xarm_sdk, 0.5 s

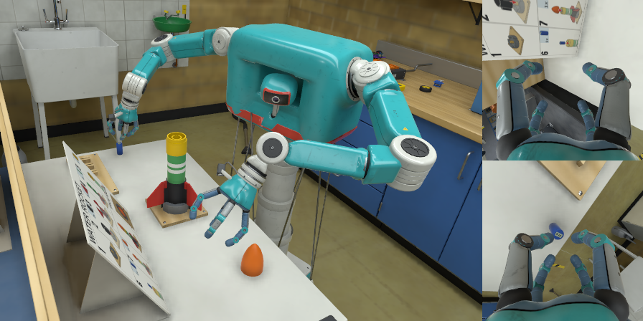R 344 -505 850, 12 -31 -94, -44 -87 23, 41, tips 0 -27 123, 27 0 123, 0 27 123, -26 0 123. L 586 229 973, 62 -16 -77, -70 -55 -45, 80, tips 0 47 123, 47 0 123, 0 -46 123, -47 0 123. Base. Camera 1067 689 1512, -67 -56 -48, -67 74 9
right.set_servo_cartesian([343.9, -504.6, 850.0, 166.6, -13.9, -23.6])
right.set_gripper_position(275)
right.move_thumb(0.0, -26.9, 123.1)
right.move_index(26.9, 0.0, 122.9)
right.move_middle(0.0, 27.3, 122.8)
right.move_ring(-26.4, 0.0, 122.8)
left.set_servo_cartesian([585.9, 228.7, 972.9, -149.6, -26.9, -66.7])
left.set_gripper_position(537)
left.move_thumb(0.0, 46.7, 123.3)
left.move_index(46.7, 0.0, 123.0)
left.move_middle(0.0, -46.4, 123.1)
left.move_ring(-46.7, 0.0, 123.3)
base.move(0.0, 0.0, 0.0)

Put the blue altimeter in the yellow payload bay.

right.set_servo_cartesian([348.0, -510.5, 805.7, 166.6, -13.9, -23.6])
right.set_gripper_position(273)
right.move_thumb(0.0, -26.4, 122.3)
right.move_index(27.2, 0.0, 123.0)
right.move_middle(0.0, 27.6, 122.9)
right.move_ring(-26.7, 0.0, 122.9)
left.set_servo_cartesian([585.9, 228.4, 973.1, -149.5, -26.9, -66.7])
left.set_gripper_position(538)
left.move_thumb(0.0, 46.6, 123.3)
left.move_index(47.1, 0.0, 123.0)
left.move_middle(0.0, -46.6, 123.1)
left.move_ring(-47.2, 0.0, 123.2)
